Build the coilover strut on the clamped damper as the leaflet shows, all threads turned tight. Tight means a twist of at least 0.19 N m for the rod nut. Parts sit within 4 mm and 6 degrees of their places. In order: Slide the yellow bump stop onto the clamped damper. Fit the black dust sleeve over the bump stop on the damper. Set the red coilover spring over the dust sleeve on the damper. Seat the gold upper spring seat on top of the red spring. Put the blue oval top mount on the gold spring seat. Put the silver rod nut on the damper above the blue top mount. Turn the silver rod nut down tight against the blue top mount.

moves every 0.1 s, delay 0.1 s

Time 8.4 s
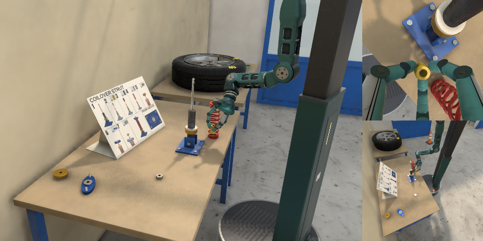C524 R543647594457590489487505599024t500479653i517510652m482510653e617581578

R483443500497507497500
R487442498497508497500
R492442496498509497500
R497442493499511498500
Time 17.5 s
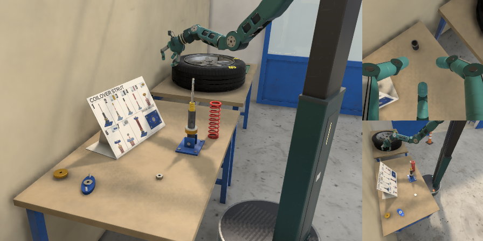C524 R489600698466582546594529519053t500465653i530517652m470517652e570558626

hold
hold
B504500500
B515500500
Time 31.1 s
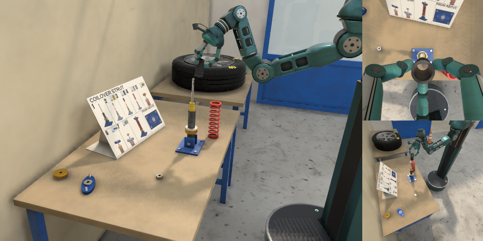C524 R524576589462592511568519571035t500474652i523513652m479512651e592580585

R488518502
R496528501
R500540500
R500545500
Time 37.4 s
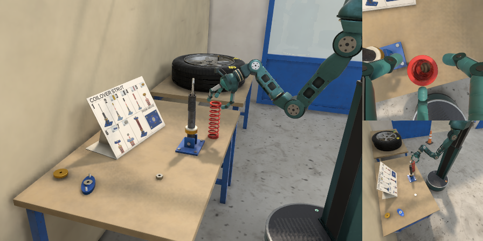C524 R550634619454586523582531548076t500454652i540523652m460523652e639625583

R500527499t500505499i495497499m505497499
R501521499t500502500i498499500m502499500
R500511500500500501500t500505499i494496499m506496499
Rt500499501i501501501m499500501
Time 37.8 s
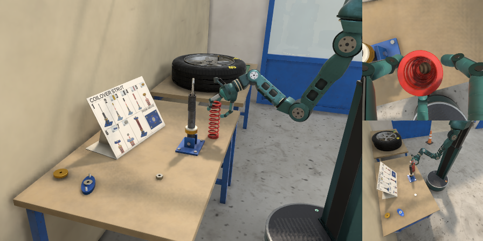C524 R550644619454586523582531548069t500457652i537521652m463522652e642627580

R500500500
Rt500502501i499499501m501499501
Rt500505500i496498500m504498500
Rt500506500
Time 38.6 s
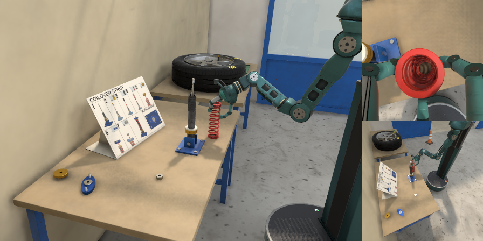C524 R550645619453586523582532548055t500465653i530517653m468519653e642627580

Ri495497500
hold
Ri495497500
Rt500504499i496498499m504498499
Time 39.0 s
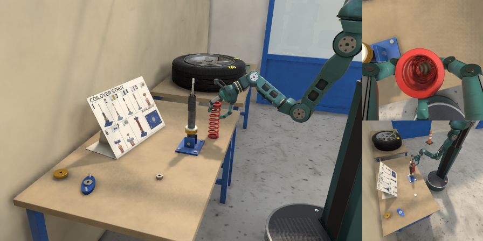C524 R550645619453586523582532548052t500464653i525514653m468519652e642627580

Rt500512496i489493495m513493496
Rt500518494i481489491m521488493
Rt500519493i479488489m522487491
Rt500518494
hold
Ri478487489
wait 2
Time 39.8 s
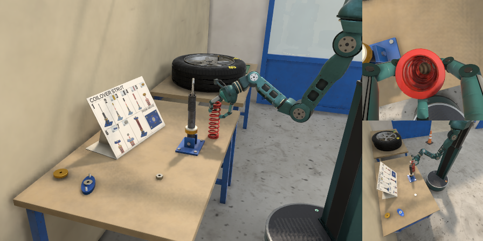C524 R550645619454586523582531548048t500467652i524514652m469518652e642627580

hold
hold
hold
R500498499
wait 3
R500485499
R500470498
R498453493499500501500
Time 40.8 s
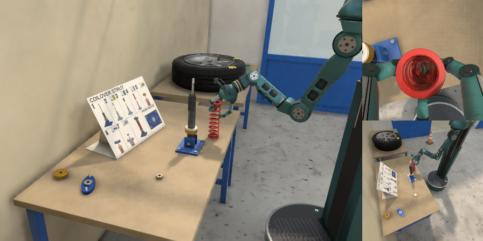C524 R550640618454586523582532548048t500467652i524514652m469518652e641626581

R497447486
R494442479499499502500
R493444474
R491447471499499501500
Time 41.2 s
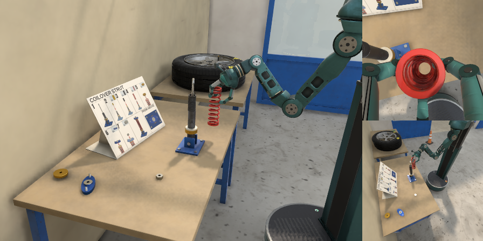C524 R548618611452585521581533548048t500467652i524514652m469518652e631621584

R491449470499500501500
R490450469499500501500
R489450468499499501500
R488451468499499501500
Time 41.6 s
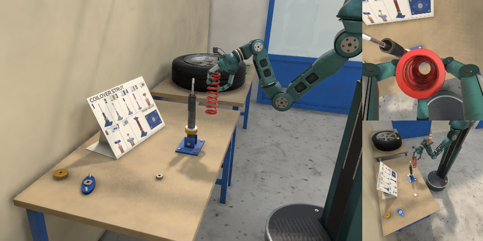C524 R543598598451585520580535548048t500467652i524514652m469518652e616612583

R488451467
R487452467499500500500
R486451467t500516495m522489491
R485452467501500500500m522489491
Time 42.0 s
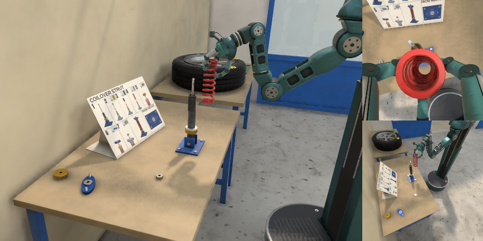C524 R536579585451585519580535548048t500467652i524514652m469518652e601598578

R484452467m522489491
R483453468502500500500m522489491
R483456471502501500500m522489491
R487464477502501500500m522489491
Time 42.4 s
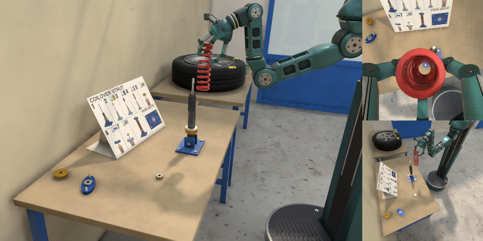C524 R529560572452585522581533548048t500467652i524514652m469518652e590580567

R491473483m522489491
R496485492501500500500m522489491
R499494497i479487488m522489491
Rm522489491
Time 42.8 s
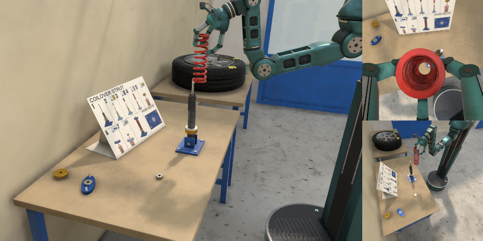C524 R526554568453585523582532548048t500467652i524514652m469518652e587573563

Rm522489491
Rm522489491
Rm522489491
Rm522489491
R502498501m523489491
Rm523489491
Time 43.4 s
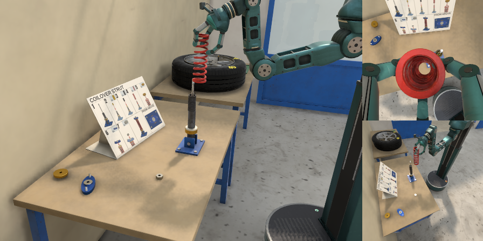C524 R526554568453585523581532548048t500467652i524514652m469518652e587574563

Rm523489491
Rm523489491
Rm523489491
R499497506m523489491
R496497517m523489491
R492497530501500500500m523489491
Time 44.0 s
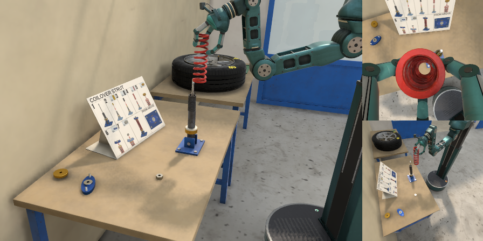C524 R525554571453585523581532548048t500467652i524514652m469518652e587573566

R489497540m523489491
R488498542m523489491
R490500535500500500500m523489491
R494509523501500500500i478487488m523489491
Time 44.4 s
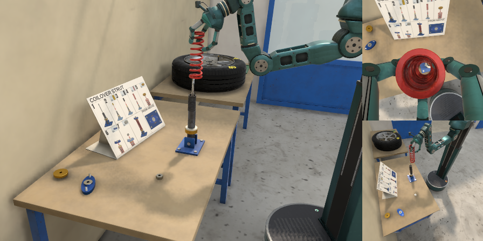C524 R521554586453585524582531548048t500467652i524514652m469518652e587571577

R498521511m523489491
R500532503m523489491
R501538499m523489491
R501536499m523489491
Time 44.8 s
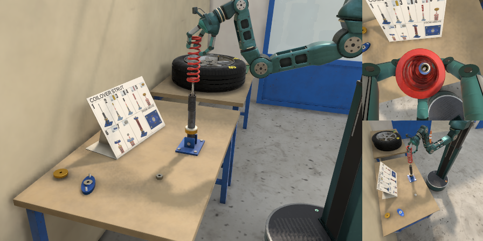C524 R520564590453585524582531549048t500467652i524514652m469518652e591581579

R502529500m523489491
R501517500m523489491
Rm523489491
R502500499m523489491
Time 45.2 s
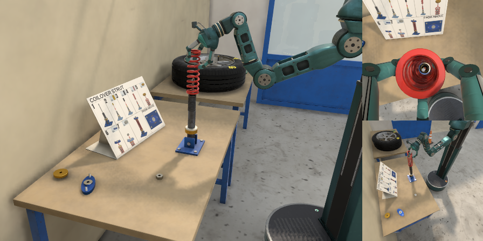C524 R520576590453585524582531549048t500467652i524514652m469518652e595588578

Rm523490491
Rm523490491
R501498500t500515496m523490491
R500500501m523490491
R500502501m523490491
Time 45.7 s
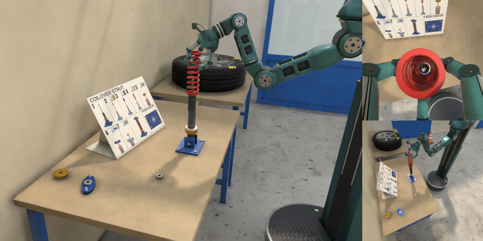C524 R520576590453585524582531549048t500466652i524514652m469518652e595589578

R501503501t500516495m523490491
R501502500m523490491
R501502500m523490491
R501502499m523490491
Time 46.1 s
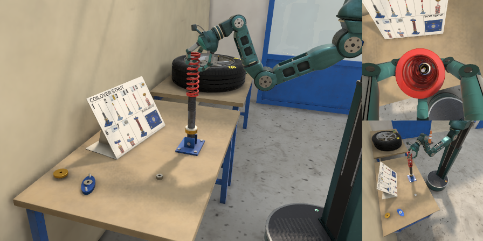C524 R519578591453585524582531549048t500466652i524514652m469518652e596590578

Rm523490491
Ri478487488m523490491
Ri478487488m523490491
Ri478487488m523490491
R501503500i478487488m523490491
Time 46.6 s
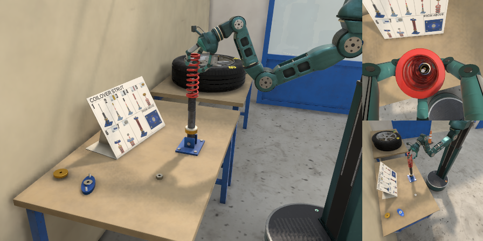C524 R519579590453585524582531549048t500466652i524514652m469518652e596590578

R501514500i478487488m523490491
R502528500i478487488m523490491
R501538500i478487488m523490491
R501544500i478487488m523490491
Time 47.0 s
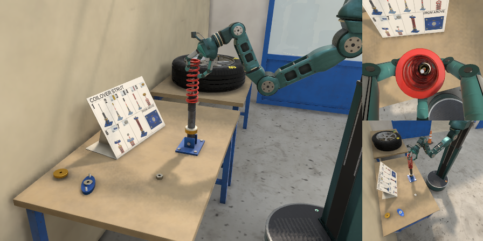C524 R519589590453585524582531549048t500466652i524514652m469518652e601598577

R501546501i478487488m523490491
R502545501i478487488m523490491
R502543501i478487488m523490491
R501535501i478487488m523490491
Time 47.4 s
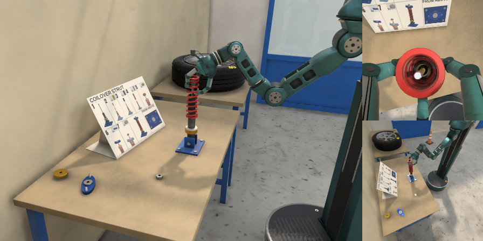C524 R520611591453585524582531549048t500466652i524514652m469518652e610608575

R501525501i478487488m523490491
R501516501i478487488m523490491
R501509500i478486488m523490491
R501505500i479486488m523490491
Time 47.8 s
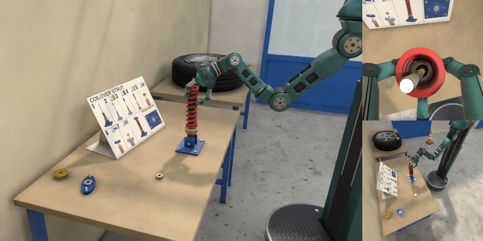C524 R519617591453585524582531549048t500466652i524514652m469518652e614612574

Ri479486488m523490491
Ri479486488m523490491
Ri479486488m523490491
Ri479486488m523490491
R501499501501497500500i479486488m523490491
R501499502501492500500i479486488m523490491
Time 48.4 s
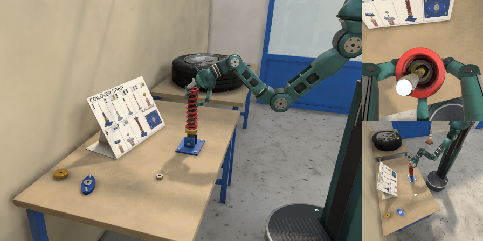C524 R520618591453585524581531549048t500466652i524514652m469518652e614612574

R501500502500488500500i479486488m523490491
R501500503500487500500i479486488m523490491
R501501503500489500500t500508498i489493495m512495497
R500501502t500501500i499500500m501500500
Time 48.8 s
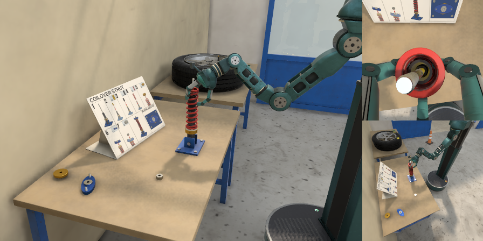C524 R520618591450585517573531561048t500466652i524514652m469518652e614612578

Rt500499500i501501500m499500500
Rt500499500i502501500m499501500
Rt500498500i502501500m499501500
Rt500498500i502501500m498501500
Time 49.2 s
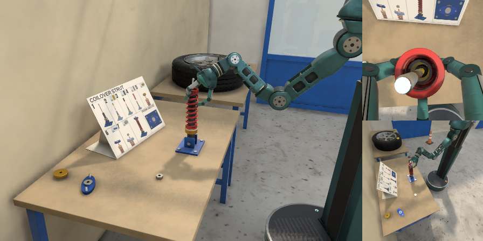C524 R520618591449585515571531563053t500463653i525515652m467519652e614612578

Rt500492500i511506500m492504500
Rt500487499i514508500m488507500
Rt500487499m491505500
Rt500496500i507504500m497502500
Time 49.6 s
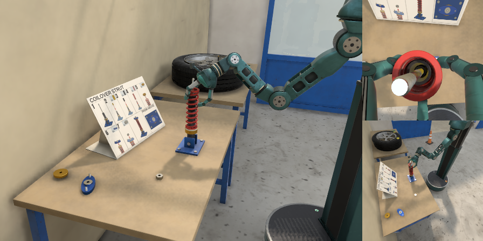C524 R520618591449585515571531563078t500451652i537522652m458524652e614611578

Rt500502500m502499500
hold
Rt500502500
hold
hold
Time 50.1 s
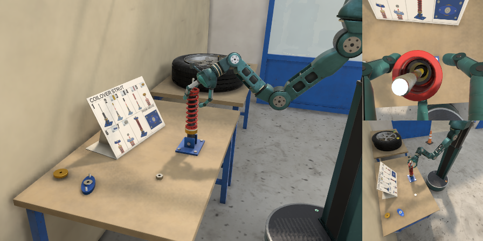C524 R520618591449585515571531563077t500453652i540523652m459524652e614611578

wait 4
R499501500
hold
R500500500
hold
Rt500502500i498499500m502499500
Rt500505500i496498500m504498500
Rm504498500
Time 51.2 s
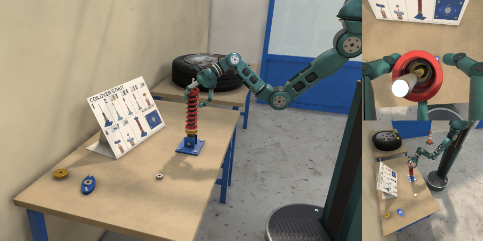C524 R520618591449585515571531563076t500454652i539523652m460523652e614611578

Rt500505500i496498500m504498500
Rt500504500i496498500m504498500
Rt500504500i496498500m504498500
Rt500504500i496498500m504498500
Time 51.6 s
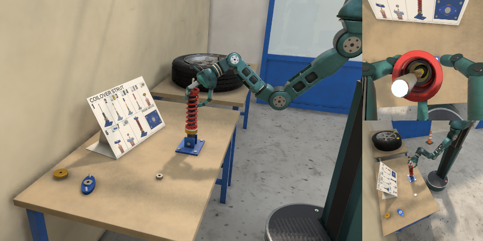C524 R520618591449585515571531563065t500460652i535520652m464521652e614612578

Rt500504500i496498500m504498500
Rt500499500i496498500m504498500
Rt500499500i496498500m504498500
Ri496498500m499500500
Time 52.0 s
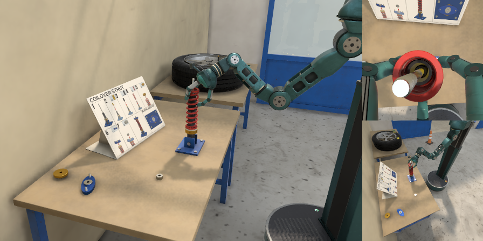C524 R520618591449585515571531563058t500461652i530517652m468519653e614612578

Ri496498500
Ri496498500
Ri496498500
Ri496498500
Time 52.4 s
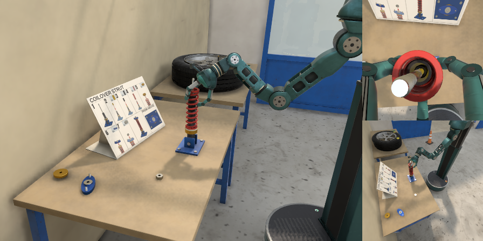C524 R520618591449585515571531563056t500461652i526515652m467519653e614612578

Ri496498500
Ri496497500
Rt500504499i495497498m506497498
Rt500511497i487493494m514492495
Rt500518495i480488489m522487492
Rt500518495i480489490m522487492
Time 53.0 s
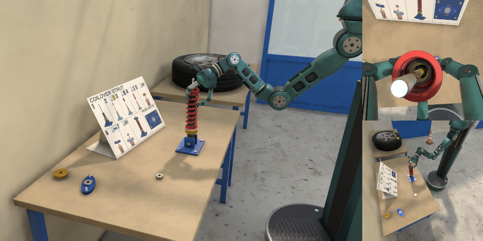C524 R520618591449585516571531564049t500464652i521512651m469518652e614612578

hold
Rt500516495
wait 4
R500499499
hold
hold
R501499499499494499500
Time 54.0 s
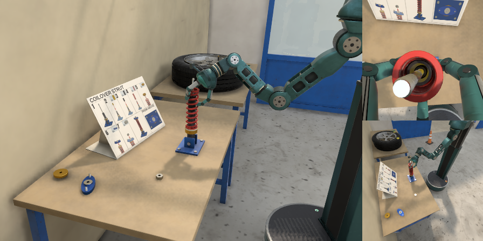C524 R519618591449585516571530564048t500464652i521512651m469518652e614612578

R500499498499489499500
R500499499499487500500
R500499500499487500500t500512496i486492493m516491494
Rt500504499i495497498m505497498
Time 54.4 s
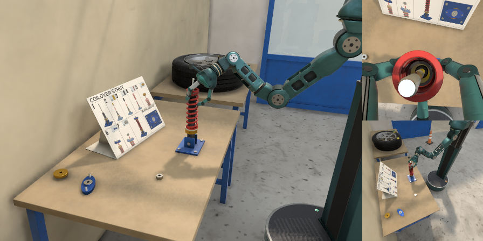C524 R519618591447585508559530575047t500464651i521512651m470518652e613610581

Rt500499500i501500500m499500500
R501499499499499499500t500499500i501501500m499501500
Rt500498500i502501500m499501500
R500500500499500500500t500498500i502501500m499501500
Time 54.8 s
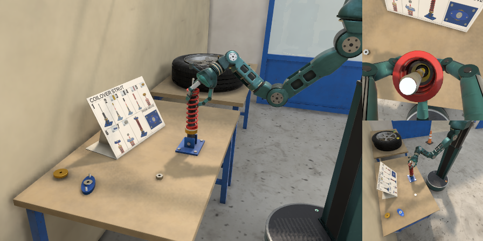C524 R520618590448585506557530576052t500462652i523513651m467519653e613609582

Rt500494500i507504500m496502499
R500500500t500489501i518511501m491505500
Rt500492501m490506500
Rt500496500i512507500m495503500
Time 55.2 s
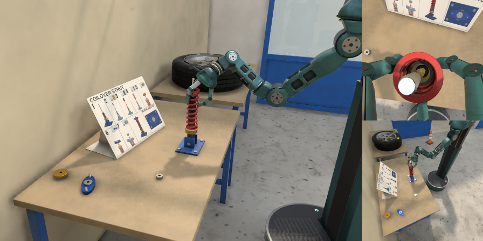C524 R519618590447585505557531576074t500453652i536521652m460523652e613609582

Rt500501500i504502500m499500500
Rt500501500m502499500
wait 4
R500500501
hold
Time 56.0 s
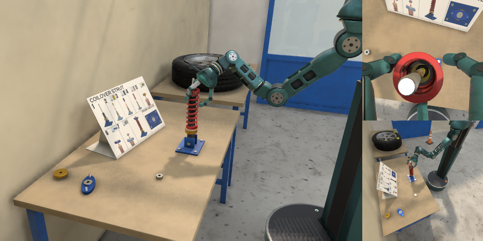C524 R519618591448585505557531576077t500453652i540523652m459524652e613609582

hold
hold
Rt500505500i496498500m504498500
hold
Rt500505500i496498500m504498500
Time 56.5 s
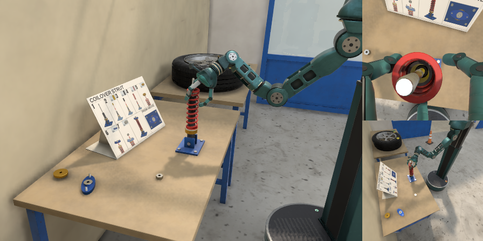C524 R519618591448585505557531576072t500457653i538522652m461522652e613609582

Rt500505500i496498500m504497500
Rt500505500i496498500m504497500
Rt500505500i496498500m504497500
Rt500505500i496498500m504497500
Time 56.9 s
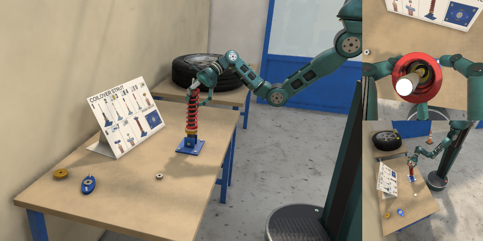C524 R519618591448585505557531576062t500462653i534520652m466520653e613609582

Rt500499500i496498500m501500500
Rt500499500i496498500
Ri496498500
Ri496498500
Ri496498500
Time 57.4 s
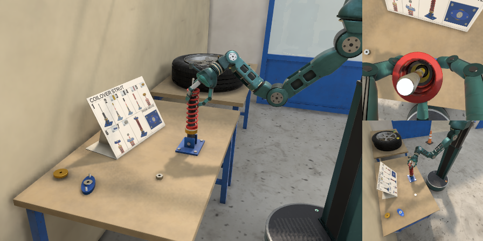C524 R519618591448585505557531576058t500461653i529517652m466520653e613609582

Ri496498500
Ri496498500
Ri496498500
Ri496498500
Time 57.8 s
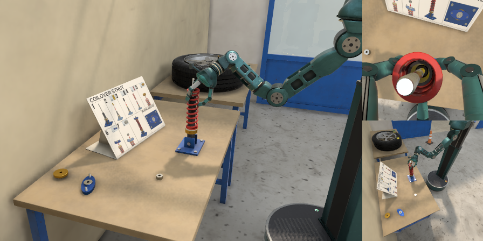C524 R519618591448585505557531576055t500461653i525514652m466520653e613609582

Ri496498500
Rt500501500i499500500m501499500
Rt500508498i492495497m510494498
Rt500515496i484491492m518489494
Rt500519494i479488489m524486491
hold
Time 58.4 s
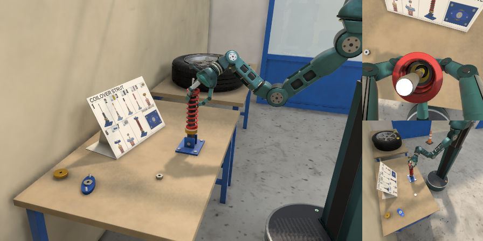C524 R519618591447585506557530576048t500465652i521512651m468519653e613609582

R500500499
hold
hold
R500500499499494499500
R500500499499489499500
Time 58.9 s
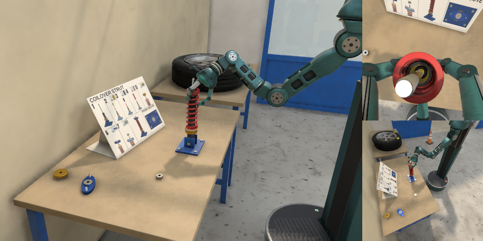C524 R519618591447585506557530576047t500465652i521512651m469518652e613609583

R499500500499487499500
R500500500498487499500t500512497i485492493m516491494
Rt500504499i495497498m506497498
R501500499499497500500t500499500i501500500m499500500
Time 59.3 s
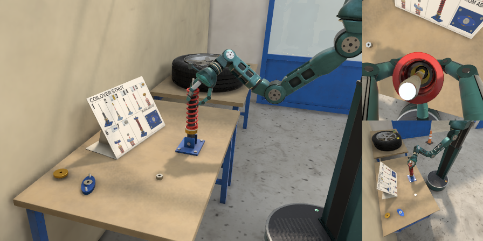C524 R519618591447585496543530585047t500465652i521512651m469518652e611606586

Rt500499500i501501500m499501500
R500500499t500498500i502501500m499501500
R499500500499500499500t500498500i502501500m498501500
Rt500494500i507504501m495503500
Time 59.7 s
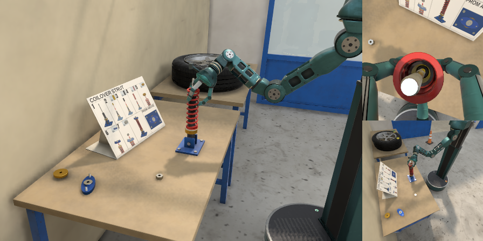C524 R519618590447585496542530586051t500463652i522513651m467519653e611606586

Rt500489500i519511501m489506500
Ri519511501m488507500
Rt500495500i513507500m487508499
Ri504503500m489507499
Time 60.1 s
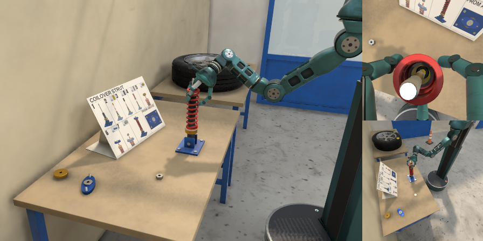C524 R519618590448585495542531585080t500452652i540523652m457525652e611606586

Rm500500501
Rm505497500
hold
Rm504498500
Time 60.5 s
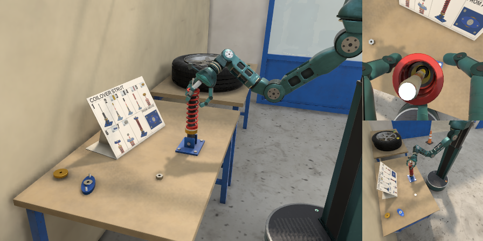C524 R519618590448585495542531585080t500452652i541523652m457525652e611606586

hold
hold
R500487500i501500500
R500473500
